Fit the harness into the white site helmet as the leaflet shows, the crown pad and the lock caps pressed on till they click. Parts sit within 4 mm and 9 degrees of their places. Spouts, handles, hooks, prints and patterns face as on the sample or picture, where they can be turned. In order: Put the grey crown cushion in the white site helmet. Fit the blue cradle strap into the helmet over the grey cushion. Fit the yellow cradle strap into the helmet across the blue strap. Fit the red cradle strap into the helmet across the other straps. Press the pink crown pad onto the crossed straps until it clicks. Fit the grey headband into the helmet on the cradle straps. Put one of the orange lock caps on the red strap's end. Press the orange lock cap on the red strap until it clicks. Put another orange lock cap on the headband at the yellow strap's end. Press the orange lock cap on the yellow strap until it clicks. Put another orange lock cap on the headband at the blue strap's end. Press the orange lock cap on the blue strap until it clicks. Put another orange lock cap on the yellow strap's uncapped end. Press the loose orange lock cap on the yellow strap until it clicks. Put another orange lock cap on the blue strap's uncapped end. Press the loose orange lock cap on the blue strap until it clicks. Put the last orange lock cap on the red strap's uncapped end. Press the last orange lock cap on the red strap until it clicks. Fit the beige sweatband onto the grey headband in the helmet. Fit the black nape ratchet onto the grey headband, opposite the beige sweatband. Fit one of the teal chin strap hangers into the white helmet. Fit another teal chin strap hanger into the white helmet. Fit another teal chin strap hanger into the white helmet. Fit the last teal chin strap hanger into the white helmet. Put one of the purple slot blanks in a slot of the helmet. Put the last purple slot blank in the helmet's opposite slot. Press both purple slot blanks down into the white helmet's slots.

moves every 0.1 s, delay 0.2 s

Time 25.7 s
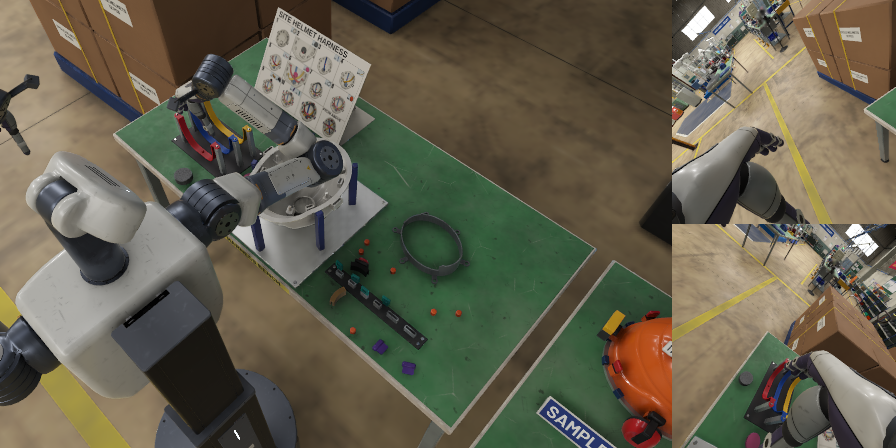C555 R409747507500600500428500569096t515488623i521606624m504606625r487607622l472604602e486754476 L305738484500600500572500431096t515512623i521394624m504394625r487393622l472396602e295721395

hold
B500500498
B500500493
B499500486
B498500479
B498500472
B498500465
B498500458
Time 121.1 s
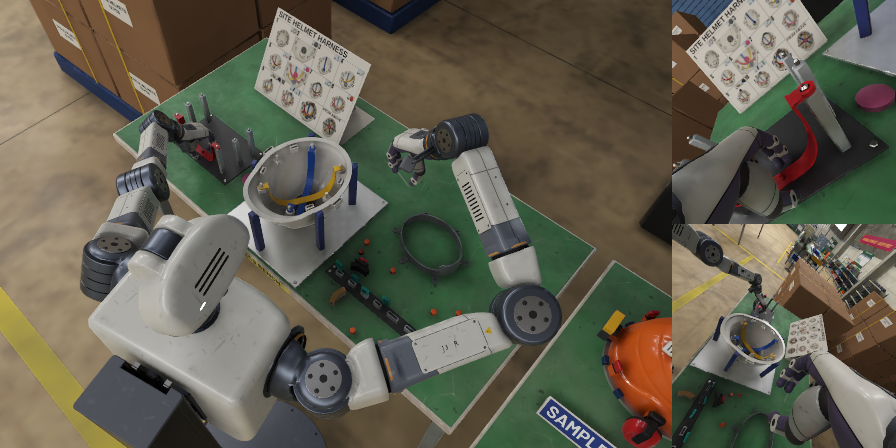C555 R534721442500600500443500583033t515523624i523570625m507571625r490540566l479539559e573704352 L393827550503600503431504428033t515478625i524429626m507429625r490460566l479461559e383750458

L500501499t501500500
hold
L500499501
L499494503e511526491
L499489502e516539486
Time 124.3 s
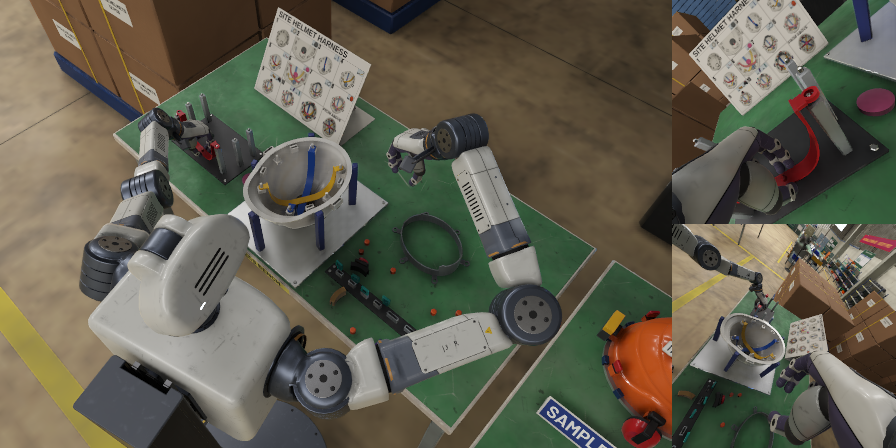C555 R534721442500600500443500583033t515523624i523570625m507571625r490540566l479539559e573703352 L393823550503600503431504428017t515470624i524439626m506437625r490460563l479461557e385756455

hold
hold
hold
L499488500
L500473499
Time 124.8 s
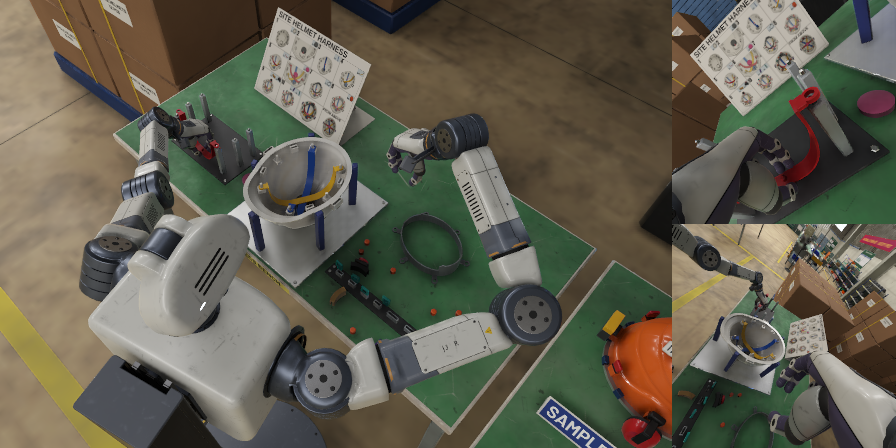C555 R534721442500600500443500583033t515523624i523570625m507571625r490540566l479539559e573703352 L393822550503600503431504428017t515470624i524439626m506437625r490460563l479461557e385757455

L502455498500499500500
L505446496
L510440493
L515442489500500499500
L523446484e520507496
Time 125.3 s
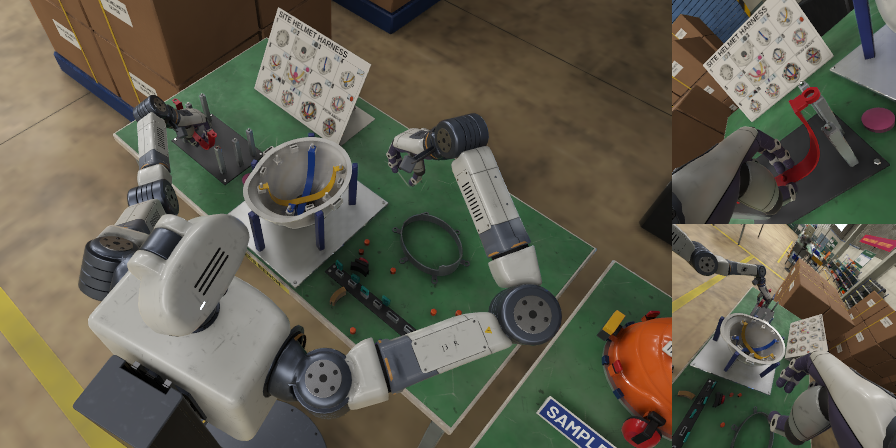C555 R534721442500600500443500583033t515523624i523570625m507571625r490540566l479539559e573703352 L394808549503600503431505427017t515470624i524439626m506437625r490460563l479461557e388762453

L529450480499499499500
L537457475
L541464471
L545474468500500500500
L547480467500499499500e518517483
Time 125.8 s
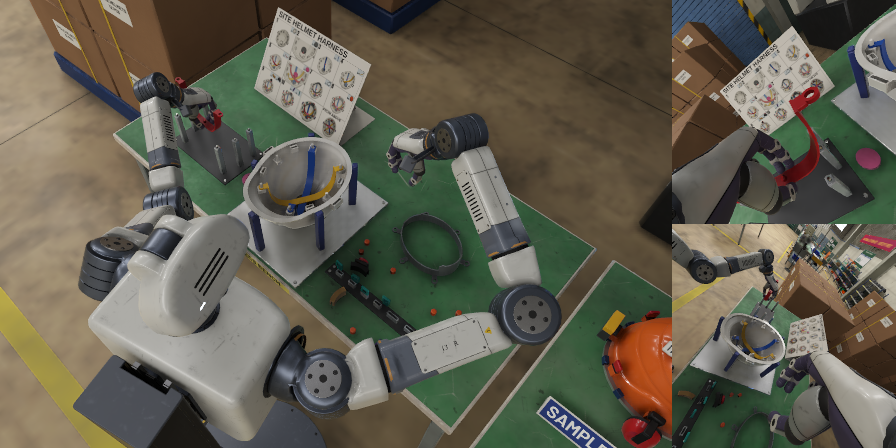C555 R534721442500600500443500582033t515523624i523570625m507571625r490540566l479539559e573704352 L405782541504600503432505427017t515470624i524439626m506437625r490460563l479461557e398765450

L550486465e506519483
L551489464e497518485
L551491464e497515486
L552491464500500499500e494511490
L551493465e496508492
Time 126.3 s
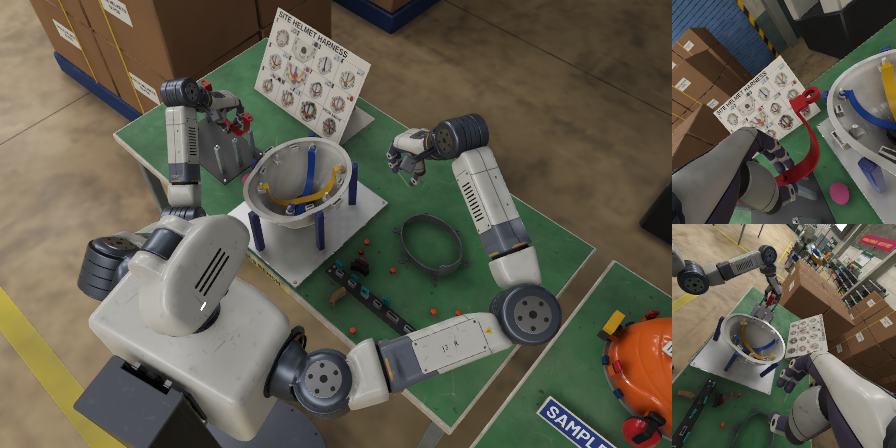C555 R534721442500600500443500582033t515523624i523570625m507571625r490540566l479539559e573704352 L428772525504600504433506426017t515470624i524439626m506437625r490460563l479461557e405774443

L550496465e498507494
L550501465499499499500e500506494
L550509465e500507492
L547521467e496509490
L541532471500500499500e498513484
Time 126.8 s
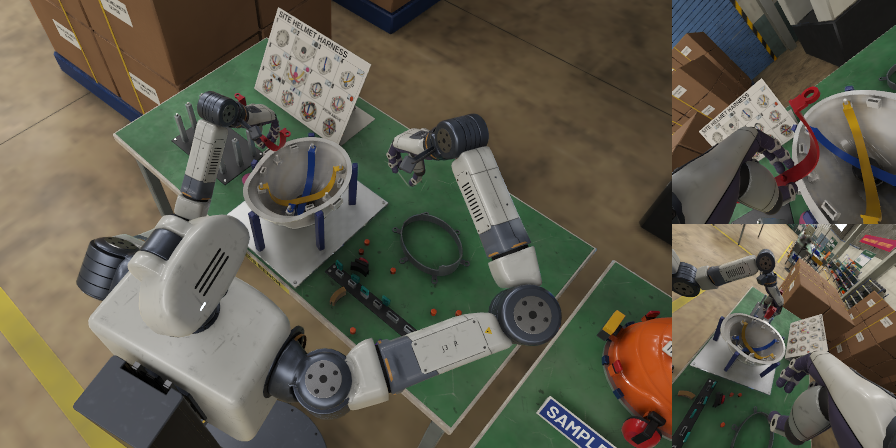C555 R534721442500600500443500583033t515523624i523570625m507571625r490540566l479539559e573704352 L454770508505600504434506425017t515470624i524439626m506437625r490460563l479461557e403778439

L532545477e492516482
L524552483500499499500e488516481
L514557490e485516480
L508556494
L503547498
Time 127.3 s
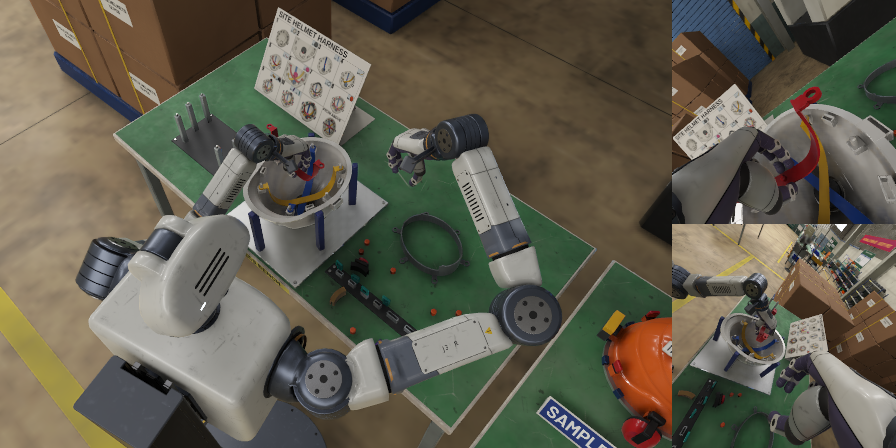C555 R534721442500600500443500582033t515523624i523570625m507571625r490540566l479539559e573704352 L472786496505600504434506425017t515470624i524439626m506437625r490460563l479461557e401784432

L501534499
L500518500
hold
hold
hold
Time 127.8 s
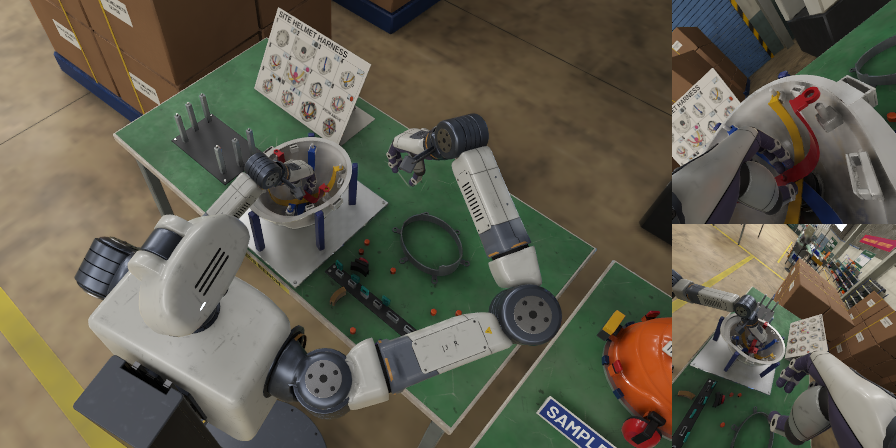C555 R534721442500600500443500583033t515523624i523570625m507571625r490540566l479539559e573704352 L475806494506600504435506424017t515470624i524439626m506437625r490460563l479461557e397789424

hold
hold
L500499501
hold
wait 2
L500501500
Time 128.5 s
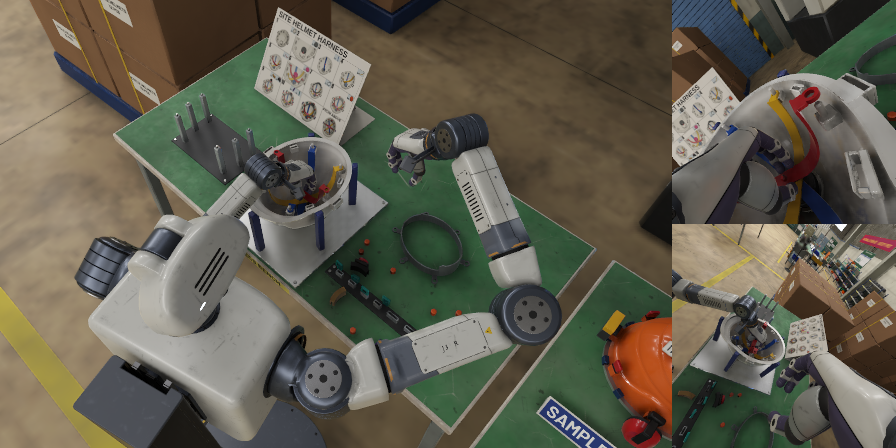C555 R534721442500600500444500583033t515523624i523570625m507571625r490540566l479539559e573704352 L475806494506600504435507424017t515470624i524439626m506437625r490460563l479461557e397789424

L500503500501500500500
L501506499
L501507499501499500500
L500507499
L500507500
L500507500
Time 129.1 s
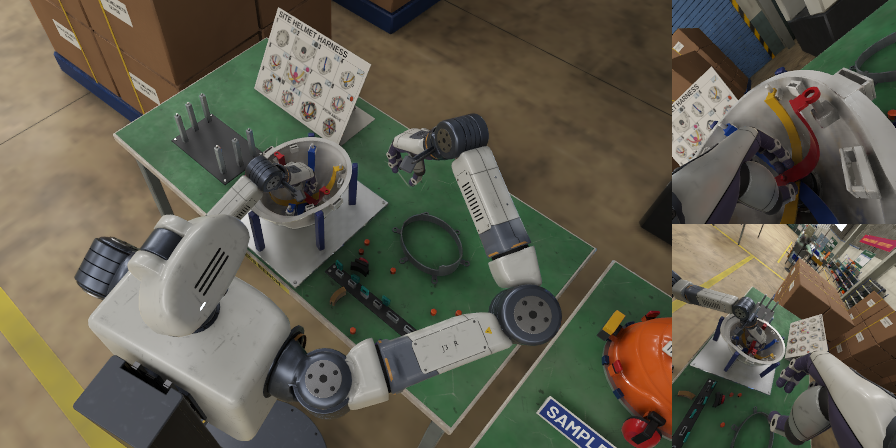C555 R534721442500600500443500583033t515523624i523570625m507571625r490540566l479539559e573704352 L475808494506600505435508424017t515470624i524439626m506437625r490460563l479461557e397789423

L500506500
L500506500
L500504500
hold
hold
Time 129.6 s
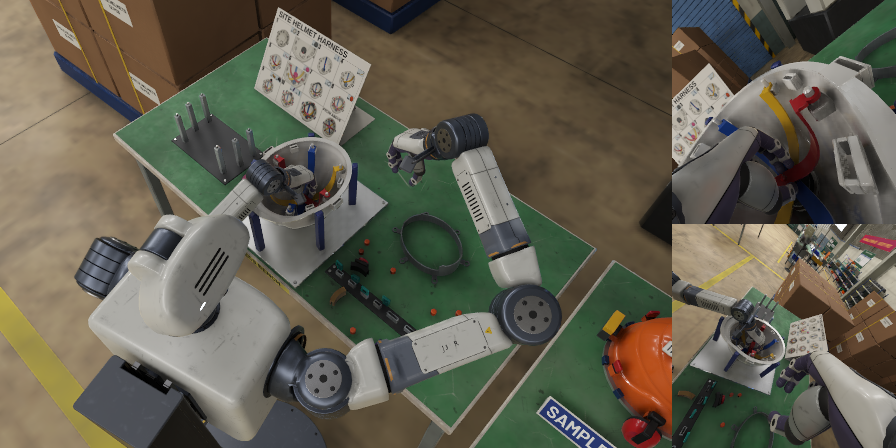C555 R534721442500600500443500583033t515523624i523570625m507571625r490540566l479539559e573704352 L475811494506600505436508424017t515470624i524439626m506437625r490460563l479461557e397790422

L500500500
Lt501499500i500501500
Lt500501500i500499500m500499500
Lt500503500i500497500m500497500
Lt500505500i500495500m500495500
Lt500513500i500485500m500486500r500500501l500500501
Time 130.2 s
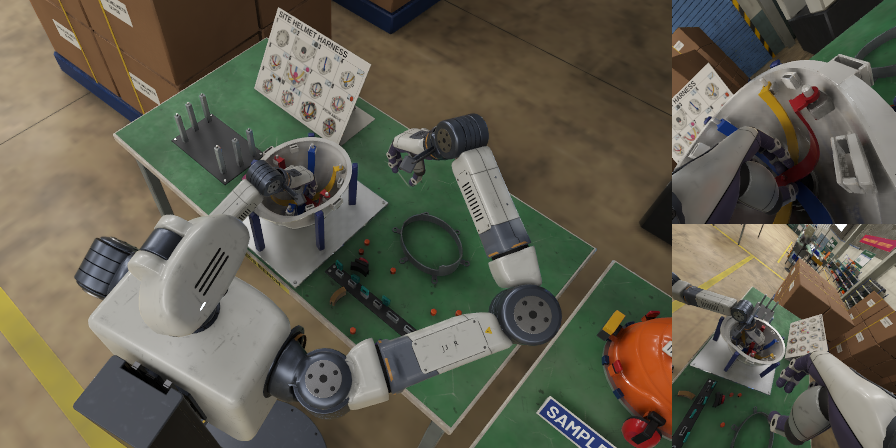C555 R534721442500600500443500583033t515523624i523570625m507571625r490540566l479539559e573704352 L475812494506600505436508424019t515471625i524438626m506436625r490460563l479461557e397790422

Lt500518500i500479500m500481501r500500502l500500502
hold
Li500492499m500492500r500500502l500500502
hold
Lt500502500
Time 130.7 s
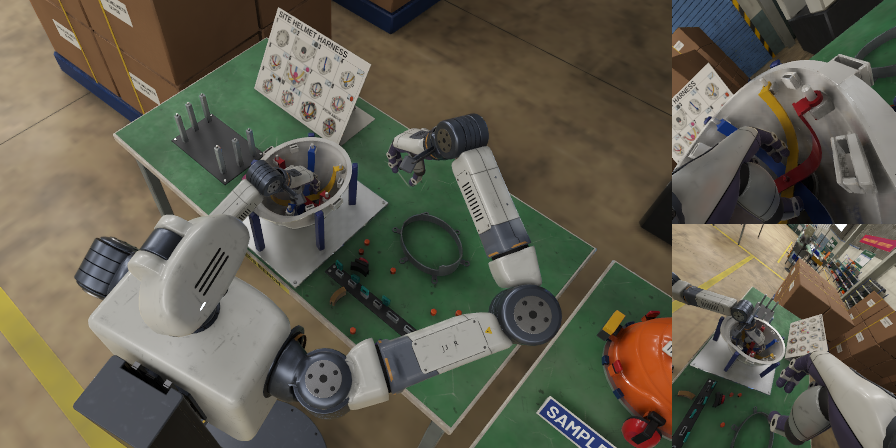C555 R534721442500600500443500583033t515523624i523570625m507571625r490540566l479539559e573704352 L475812494506600505436508424057t515489625i524416626m506417626r490460565l479461559e397790422

hold
Lt501502500
hold
L500500500
L500491500500501500500
L500479500
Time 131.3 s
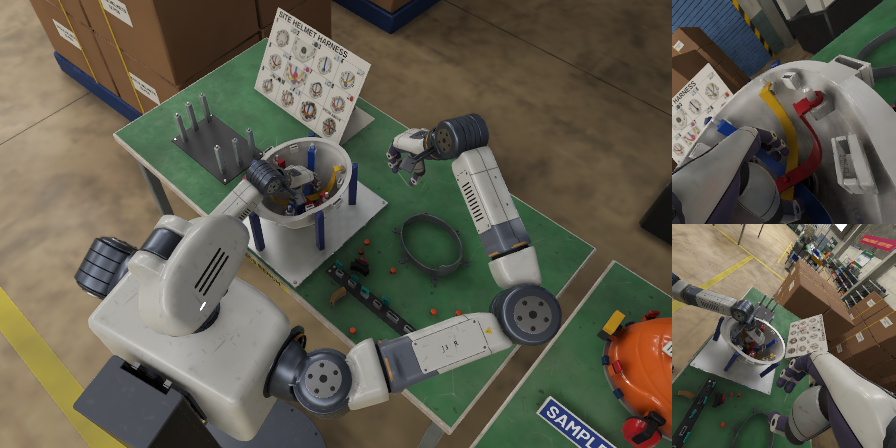C555 R534721442500600500443500583033t515523624i523570625m507571625r490540566l479539559e573704352 L475812494506600505436508424060t515490624i524416625m506415625r490460566l479461560e397790422

L498462502500502500500
L495450504500504500500t500499500
L489443509499505501500
L482444514499505501500
L473452520499505501500
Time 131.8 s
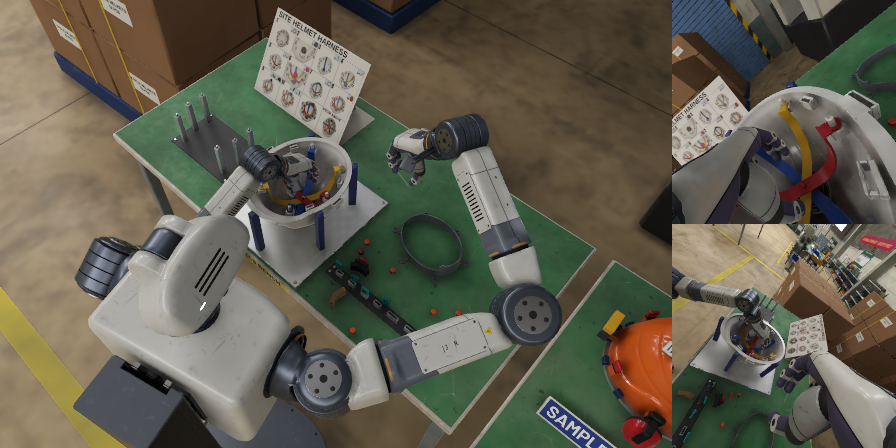C555 R534721442500600500443500583033t515523624i523570625m507571625r490540566l479539559e573704352 L474799495506600505433508426061t515492624i524416625m506415625r490460566l479461560e398787427

L464460526499505501500
L457471532499505501500
L454482535499505501500
L452493536499505501500
L452504535499505501500
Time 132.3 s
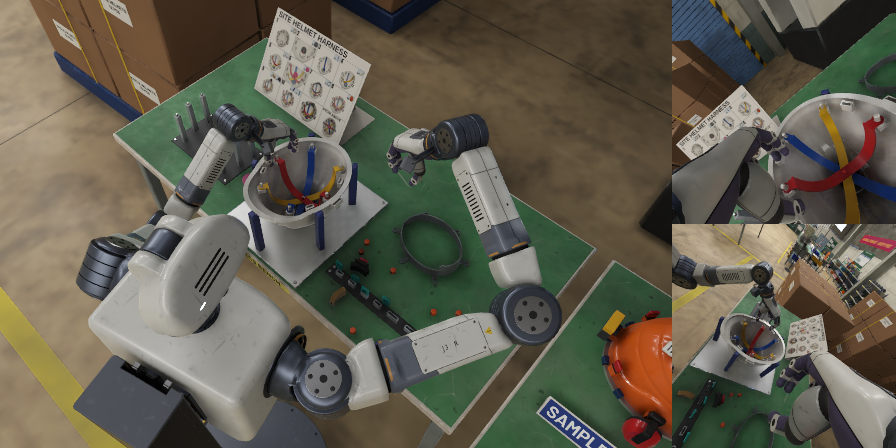C555 R534721442500600500443500583033t515523624i523570625m507571625r490540566l479539559e573704352 L460777505504600503427505432060t515491624i524416625m506415625r490460566l479461560e393777440

L456517533500505501500
L461530530500504501500
L469544523499504501500
L477552517499505501500
L485558511500505501500e498511490
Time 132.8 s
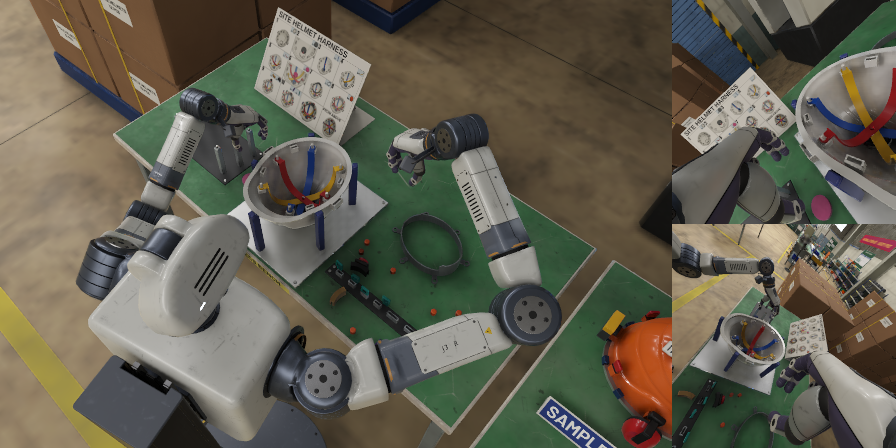C555 R534721442500600500443500583033t515523624i523570625m507571625r490540566l479539559e573704352 L438781521503600502422503438060t515491624i524416625m506415625r490460566l479461560e381772444

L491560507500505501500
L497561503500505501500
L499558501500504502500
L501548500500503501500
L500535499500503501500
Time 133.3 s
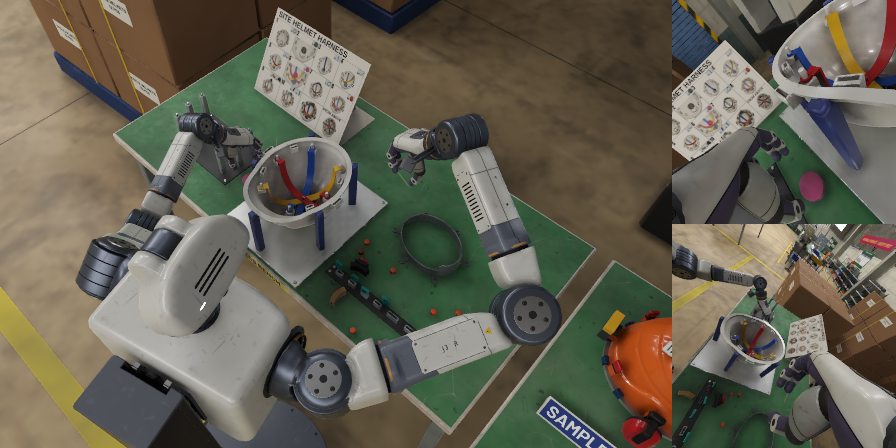C555 R534721442500600500444500583033t515523624i523570625m507571625r490540566l479539559e573704352 L430811526502600500416501446060t515491624i524416625m506415625r490460566l479461560e380775440

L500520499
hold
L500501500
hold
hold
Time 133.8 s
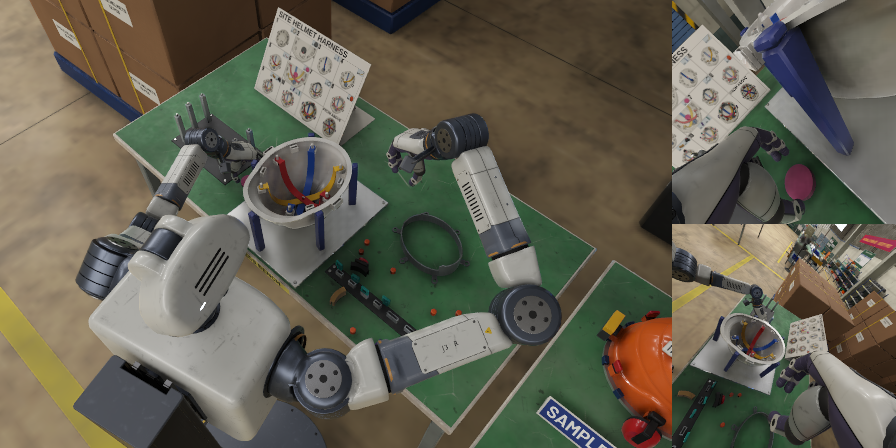C555 R534721442500600500443500583033t515523624i523570625m507571625r490540566l479539559e573704352 L430824526500600500414500448060t515491624i524416625m506415625r490460566l479461560e382777439

L496500492
L493500483
L490500478
L492499481501499500500
L494500489
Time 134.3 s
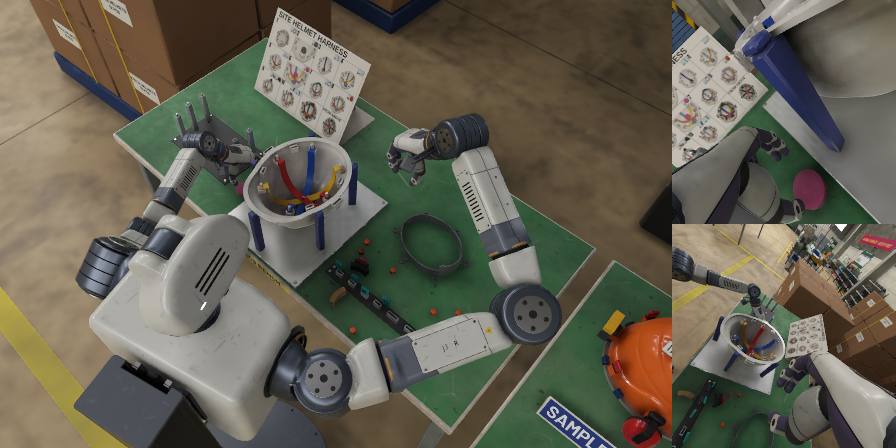C555 R534721442500600500443500582033t515523624i523570625m507571625r490540566l479539559e573704352 L429824523500600500414500448060t515491624i524416625m506415625r490460566l479461560e380779436

L498500496
hold
hold
L500500500
hold
